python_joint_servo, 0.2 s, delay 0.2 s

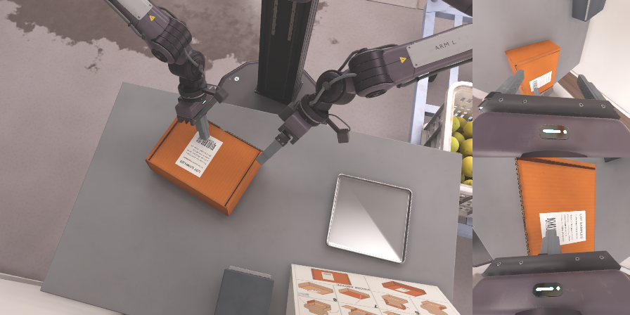R joints 99 28 -124 114 -37 -22 80, 459 -18 101, 36 30 -88, 93 -11 34, 0. L joints 84 80 -101 134 -32 -21 24, 464 168 198, 58 -40 -71, 75 -8 66, 110. Torso joints 770. Base. Camera 833 269 1119, -32 -17 -93, -42 91 -2
right.servo_j([1.727, 0.494, -2.167, 1.990, -0.648, -0.390, 1.395])
right.gripper.move(0.000)
left.servo_j([1.458, 1.399, -1.761, 2.332, -0.552, -0.372, 0.422])
left.gripper.move(0.110)
torso.move(0.770)
base.move(0.000, 0.000, 0.000)

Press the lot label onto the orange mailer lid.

right.servo_j([1.693, 0.485, -2.181, 1.963, -0.619, -0.403, 1.368])
left.servo_j([1.457, 1.393, -1.761, 2.325, -0.552, -0.370, 0.422])
